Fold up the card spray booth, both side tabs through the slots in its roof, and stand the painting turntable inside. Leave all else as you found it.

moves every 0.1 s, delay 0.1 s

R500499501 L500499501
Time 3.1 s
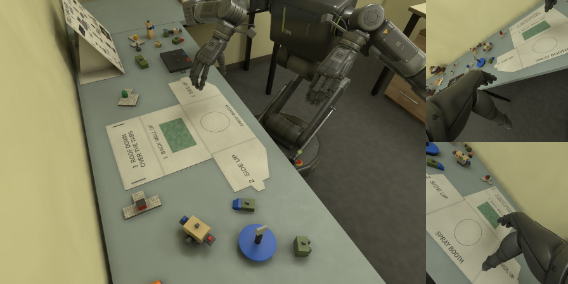C549 R498644447500600500429500430096t515488623i521606624m504606625r487607622l472604602e480622531 L582635420500600500571500570096t515512623i521394624m504394625r487393622l472396602e664626414

Lt507496501i500497499m500499500
Lt537473501i501491496m500491499r500496499
Lt558443487i503475486m500478495r498487495l497496497
Lt550418467i505470479m500461483r496472485l494491493
Lt510412453i505470475m500465479r496469480l490484486
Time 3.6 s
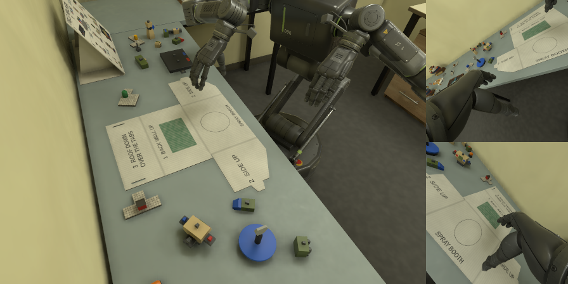C549 R498644447500600500429500430096t515488623i521606624m504606625r487607622l472604602e480622531 L582635419500600500571500570082t565475619i523379617m504377623r486384619l471395602e664626414

Lt485439464i503484485r497479484l491484485
Li501495495m500491491l494492492
Lt489491496i500503502m501497498l497497497
Li498520512m501510508r500504504l499500500
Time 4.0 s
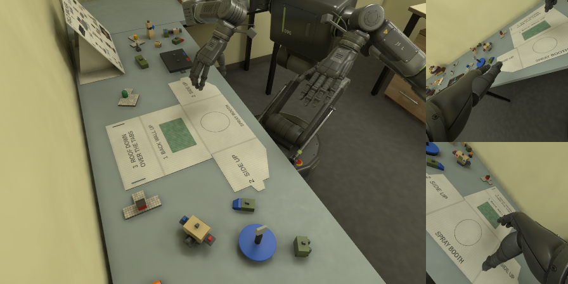C549 R498644447500600500429500430096t515488623i521606624m504606625r487607622l472604602e480622531 L582635420500600500571500570032t561400577i526359600m504348603r483358600l462381591e664626414

Lt501502501i497542512m501537518r502523513l501509505
Lt501503503i497550502m500556511r503545512l505529510
Lt503504503i499538493m500551498r503549503l506543503
Lt504504502m500531492r502537494l505536496
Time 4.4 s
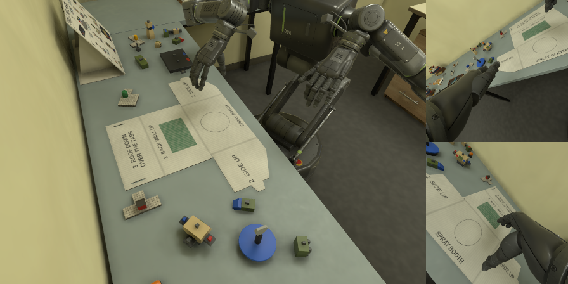C549 R498644447500600500429500430096t515488623i521606624m504606625r487607622l472604602e480622531 L582635420500600500571500570000t561401578i523408611m505395619r485393614l464402600e664626414

Li500506496
Lm500505498r500508497
Lm500502499r500504498l501503497
Rt507504501i500503499m500501500
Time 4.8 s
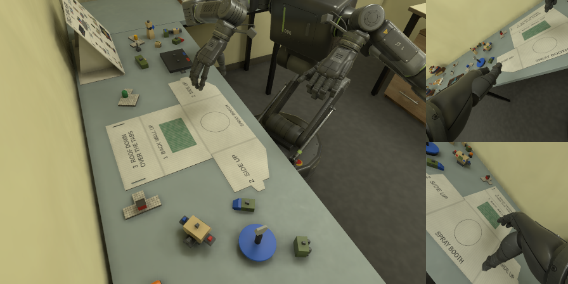C549 R498644447500600500429500430096t515488623i521606624m504606625r487607622l472604602e480622531 L582635420500600500571500570000t564404580i523419605m505415611r487420607l468429594e664626414

Rt537527501i501509496m500509499r500504499
Rt558557487i503525486m500522495r499513495l497504497
Rt550582467i505530479m500539482r497528485l494509493
Rt510587453i505528478m500535479r496531480l490516486
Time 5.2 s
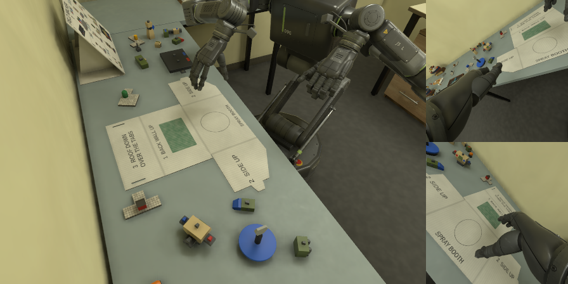C549 R498644447500600500429500430082t565525619i523621617m504623623r487616619l471605602e480622531 L582635420500600500571500570000t564405580i523419605m505416611r487422606l469431591e664626414

Rt485561464i503516485r496521484l491516485
Rt480532480i501505495l494508492
Rt491510493m501501499r499502498l497503497
Rt497503498i498480513m501488509r500496504l499500499
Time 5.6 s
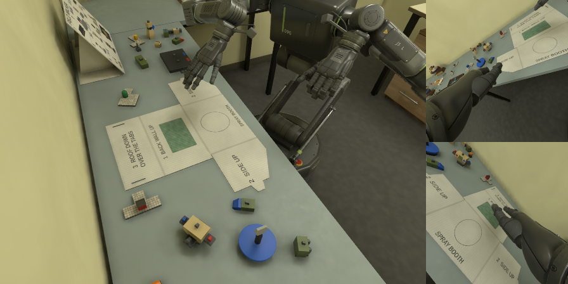C549 R498644447500600500429500430031t561600576i527641600m504651604r483642600l462619591e480622531 L582635420500600500571500570000t564405580i523419605m505416611r487422606l469431591e664626414

Rt502498502i497457513m501464516r502477513l501491505
Rt502496504i497447502m500448509r503453512l505471510
Ri498461492m500451498r503450503l506458503
Rt501497502m500469493r502463494l505465496
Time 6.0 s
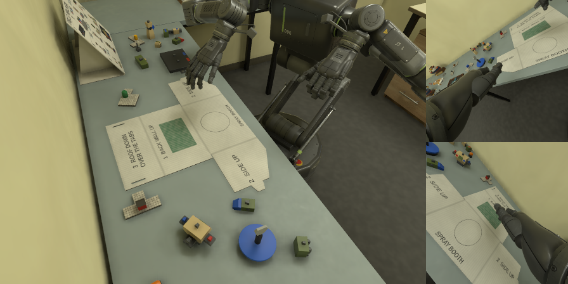C549 R498644447500600500429500430000t561599579i523591611m505606618r485606615l464599599e480622531 L582635420500600500571500570000t564405580i523419605m505416611r487422606l469431591e664626414

Rt503497501l502481494
Rt503498500m500495498r501493497
Rr500497497l501496497
Rr500498498 B502503501
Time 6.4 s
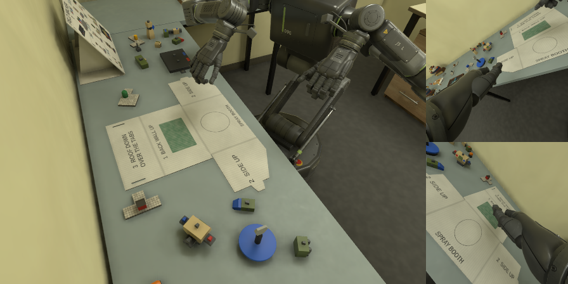C549 R498644447500600500429500430000t564596580i523581605m505585611r487580607l468571593e480622531 L582635420500600500571500570000t564405580i523419605m505416611r487422606l469431591e664626414

Rl500498498 B508511502
B517522504
L501501497 B524533505
B530541507
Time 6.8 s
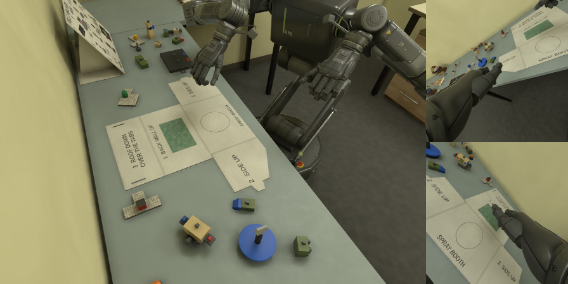C549 R500644439500600500429500429000t564596579i523581605m505584611r487578606l468569591e482622519 L584634413500600500571500571000t564405580i523419605m505416611r487422606l469431591e667626404

B534547508
B536549508
B536549508
B535548508
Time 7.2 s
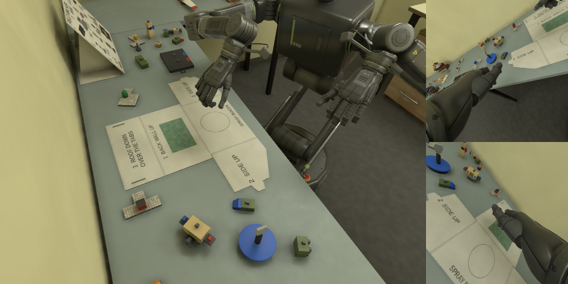C549 R506645411500600500431500428000t564596579i523581605m505584611r487578606l468569591e487622490 L591635386500600500569500572000t564405580i523419605m505416611r487422606l469431591e674626380

B531542507
B526534506
B518525505
B511515503
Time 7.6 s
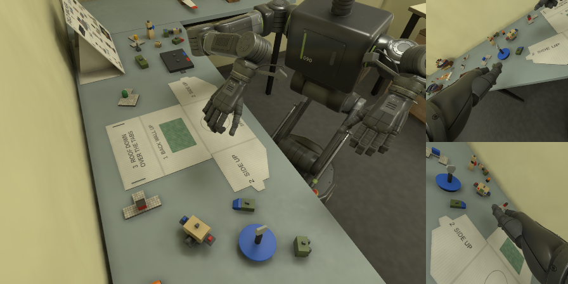C549 R512645387500600501433500426000t564596579i523581605m505584611r487578606l468569591e490622469 L598635364500600501567499574000t564405580i523419605m505416611r487422606l469431591e679626362

hold
hold
hold
hold
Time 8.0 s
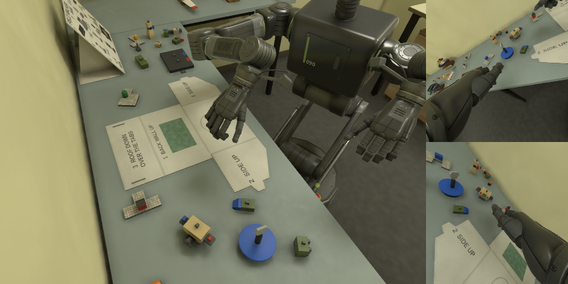C549 R512644385500600500433500426000t564596579i523581605m505584611r487578606l468569591e490622468 L598635363500600500567500574000t564405580i523419605m505416611r487422606l469431591e680626360

hold
hold
hold
hold
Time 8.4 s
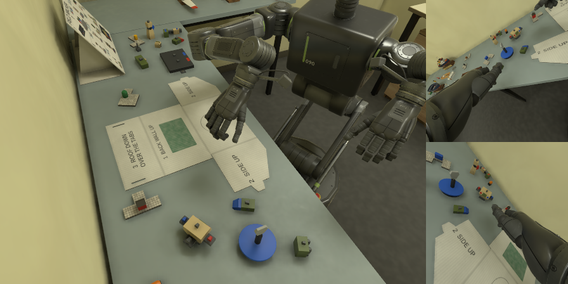C549 R513645384500600500433500426000t564596579i523581605m505584611r487578606l468569591e491622467 L598635362500600501567500574000t564405580i523419605m505416611r487422606l469431591e680626360

R500499502
L500499501
R502500500499500498500
R503500500498501496500e498500503
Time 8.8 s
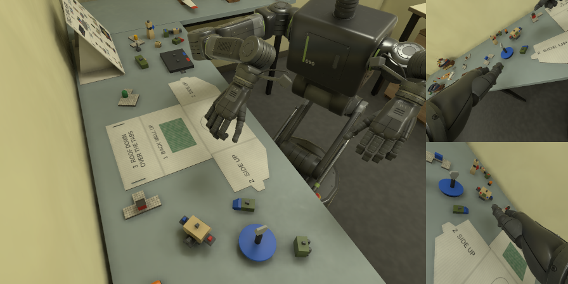C549 R513645384500600500433500426000t564596579i523581605m505584611r487578606l468569591e491622467 L598635362500600500567500574000t564405580i523419605m505416611r487422606l469431591e680626360

R504500501496502493500
R506500502495504490500e496498508
R508500501494505487500e495497510
R510500501493506484500e494497511
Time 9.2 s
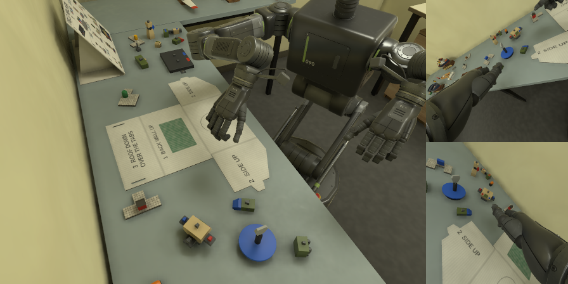C549 R515645384511599495430504428000t564596579i523581605m505584611r487578606l468569591e489621470 L598635362500600500567500574000t564405580i523419605m505416611r487422606l469431591e680626360

R512500501493507481500e493499513
R514498502492508478500e493498515
R516495503492510474500e492498518
R517493505492512471500e492498520
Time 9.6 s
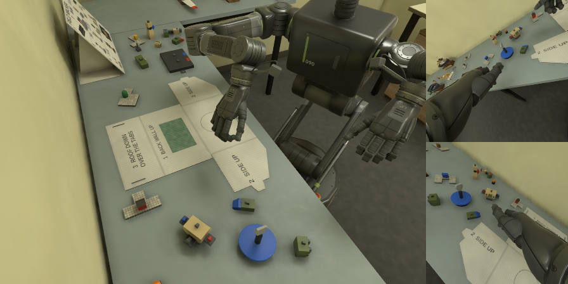C549 R522645383537591483426517435000t564596579i523581605m505584611r487578606l468569591e486621476 L598635362500600500567500574000t564405580i523419605m505416611r487422606l469431591e680626360

R518489505493514467500e492498521
R517485506494516464500e492498523
R516482507496517460500e492498525
R514478509497519457500e493498527
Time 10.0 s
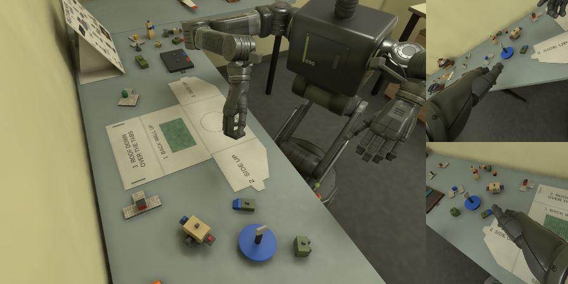C549 R530639384568564465429547447000t564596579i523581605m505584611r487578606l468569591e483620485 L598635362500600500567500574000t564405580i523419605m505416611r487422606l469431591e680626360

R511473510499521453500e493498530
R507469511501522450500e494498531
R501466511503523447500e495498532
R494464511505524444500e496498534
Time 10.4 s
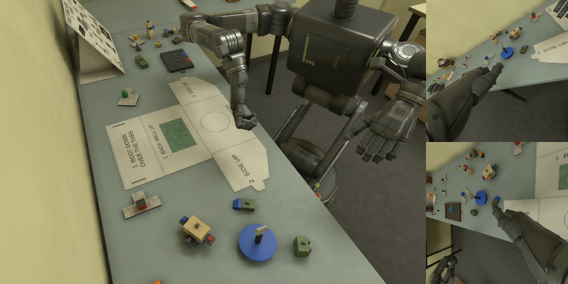C549 R534627387580513441461585465000t564596579i523581605m505584611r487578606l468569591e480619497 L598635362500600500567500574000t564405580i523419605m505416611r487422606l469431591e680626360

R487463512506524441500e498498534
R480463514508524438500e499499536
R473465515509523436500e500499537
R466469516509522434500e502500536
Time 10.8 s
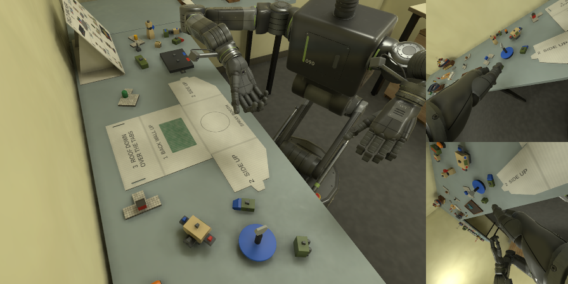C549 R527610391544466417529593477000t564596579i523581605m505584611r487578606l468569591e479618512 L598635362500600500567500574000t564405580i523419605m505416611r487422606l469431591e680626360

R459473518508521433500e504500536
R454478521507521431500e506499536
R448483525505521428500
R442487529501522426500
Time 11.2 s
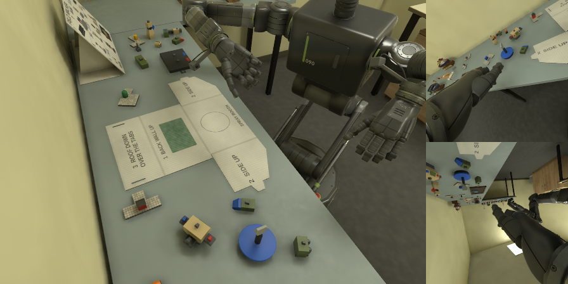C549 R507600397480465408587537467000t564596579i523581605m505584611r487578606l468569591e481617527 L598635362500600500567500574000t564405580i523419605m505416611r487422606l469431591e680626361

R437494533497523428500
R434502538494525432500e512504535
R436509543491527437500e513502533
R439516547490529443500e514500531
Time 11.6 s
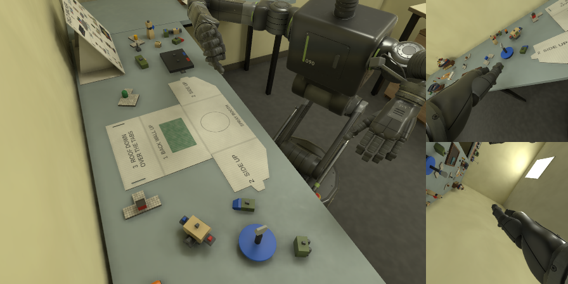C549 R480601411436507424565453441000t564596579i523581605m505584611r487578606l468569591e486618541 L598635362500600500567500574000t564405580i523419605m505416611r487422606l469431591e680627360

R446522550490529449500e515499529
R453529554491530453500
R462535556491530456500
R470539557492530459500
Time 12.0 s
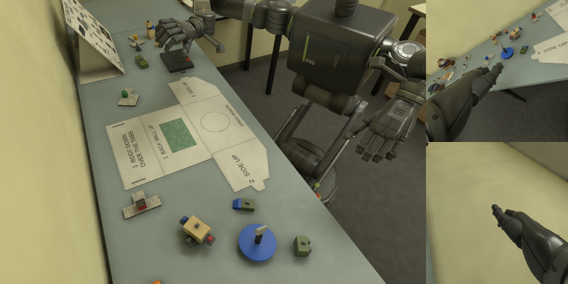C549 R458613433430549449491423437000t564596579i523581605m505584611r487578606l468569591e492618552 L598635362500600500567500574000t564405580i523419605m505416611r487422606l469431591e681626361

R478539557493530463500
R487539556494529466500
R495537555495529470500
R501534551496527473500
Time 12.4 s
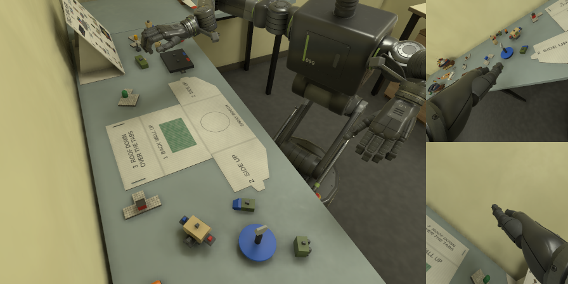C549 R450630456446578468433437461000t564596579i523581605m505584611r487578606l468569591e498617561 L598635362500600500567500574000t564405580i523419605m505416611r487422606l469431591e681626361

R506532548498525476500e511502513
R509528543499522479500e510502511
R511524539500520482500e509503510
R512518534500518485500
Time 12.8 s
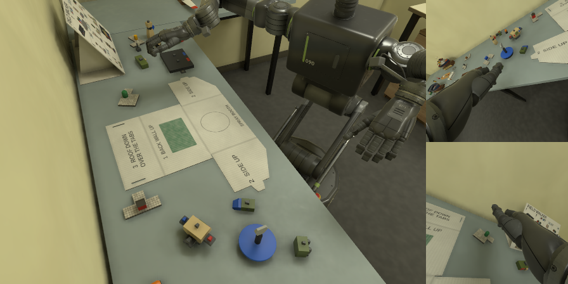C549 R453644476465592481408463491000t564596579i523581605m505584611r487578606l468569591e503618567 L598635362500600500567500574000t564405580i523419605m505416611r487422606l469431591e680626360

R512516529501515487500
R511513523501513490500
R509509518501510492500
R507506512501507495500
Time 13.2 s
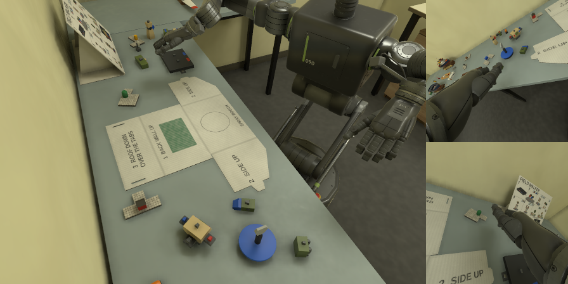C549 R458650487477597487403479511000t564596579i523581605m505584611r487578606l468569591e506618569 L598635362500600500567500574000t564405580i523419605m505416611r487422606l469431591e680626360

R504503507501504497500
R502501503
hold
hold
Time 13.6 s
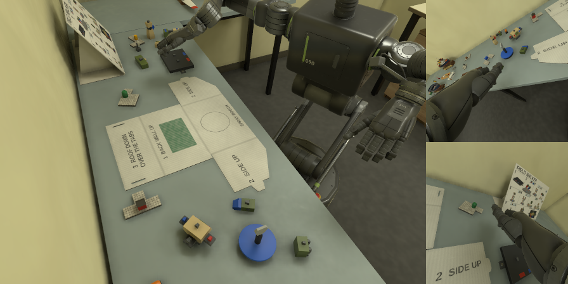C549 R460652490481597489403483515000t564596579i523581605m505584611r487578606l468569591e507618570 L598635362500600500567500574000t564405580i523419605m505416611r487422606l469431591e680626360

hold
hold
R501498499
hold
hold
R500499500
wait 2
R500502500 L490502501500499501500
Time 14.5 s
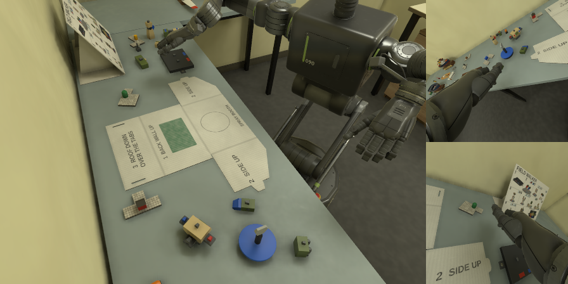C549 R460651490481597489403482515000t564596579i523581605m505584611r487578606l468569591e506618569 L598635362500600500567500574000t564405580i523419605m505416611r487422606l469431591e680626360

R500506500 L479505501499498502500
R500511500 L464510502499496504500e465507487
R500513500 L454512502499495505500e458504487
R500514501 L449514502498494506500
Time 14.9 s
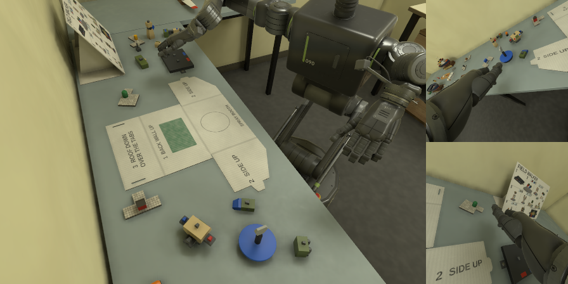C549 R460655490481597489403482515000t564596579i523581605m505584611r487578606l468569591e507618570 L585638363496600499564503577000t564405580i523419605m505416611r487422606l469431591e668629356

R501515501 L449514502498494506500
R501515501 L450514503498495506500
R501514501 L450514503498495506500
R501514500 L450514503498494506500
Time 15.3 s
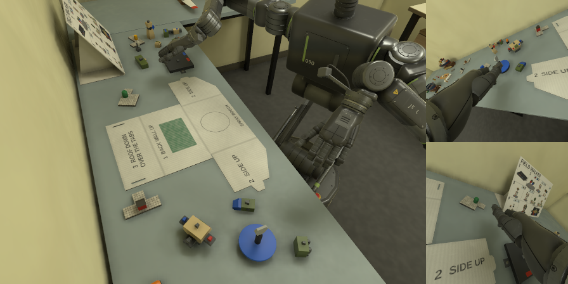C549 R460662490481597489403482515000t564596579i523581605m505584611r487578606l468569591e507617570 L564644363488599496557510582000t564405580i523419605m505416611r487422606l469431591e648634353

R501514500 L450516503498494506500
R501515500 L453520502498495506500
R501514501 L460525502498496505500
R502514501 L471533501499497504500e483516507
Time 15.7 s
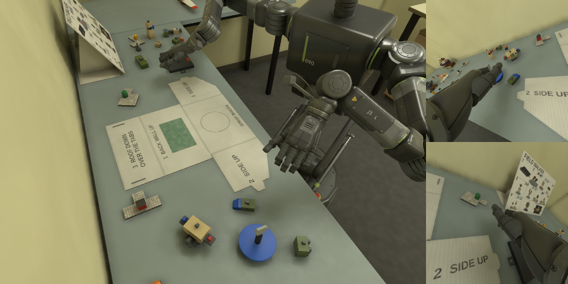C549 R460668491481598489403483515000t564596579i523581605m505584611r487578606l468569591e507617570 L545652364482598492550516585000t564405580i523419605m505416611r487422606l469431591e631640355

R502513501 L482538501499498503500
R502514500 L492543500
R502514500 L498543500
R501511501 L501535500
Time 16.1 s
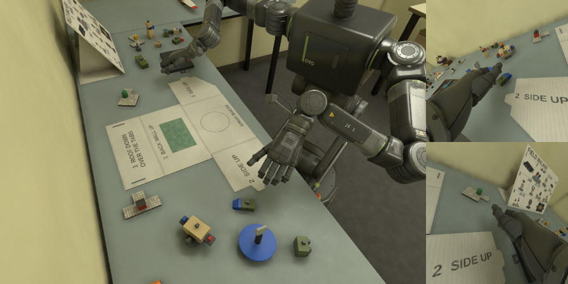C549 R460674491481598489403483515000t564596579i523581605m505584611r487578606l468569591e506617569 L539669364480598491548518586000t564405580i523419605m505416611r487422606l469431591e631648358

R501507501 L501526500
R501503500 L501513500
hold
R501499500
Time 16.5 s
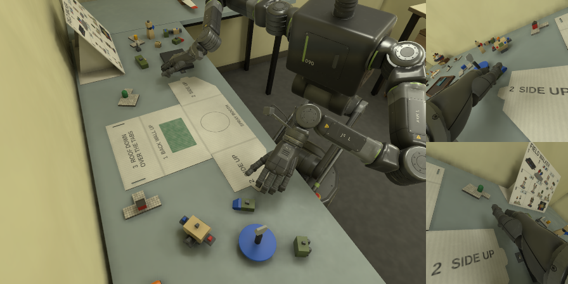C549 R460677491481597489403483515000t564596579i523581605m505584611r487578606l468569591e506617569 L539676364480598491548518586000t564405580i523419605m505416611r487422606l469431591e633651359

L502499500
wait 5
R502498500 L502498500
hold
hold
hold
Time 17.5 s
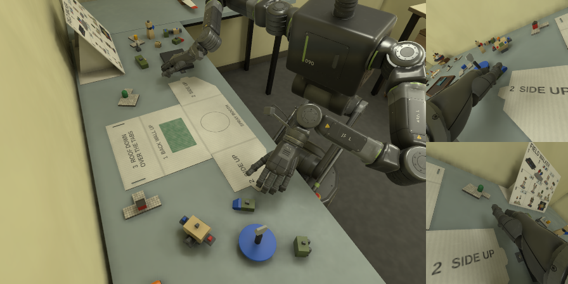C549 R460676491481597489403482515000t564596579i523581605m505584611r487578606l468569591e506617569 L540676364480598491548518586000t564405580i523419605m505416611r487422606l469431591e633651359

R501504500 L501505500e501499499
R502509499500500499500 L501511499
R503513499 L501515499501499500500
R503513498 L501515501
R503510496 L500511504
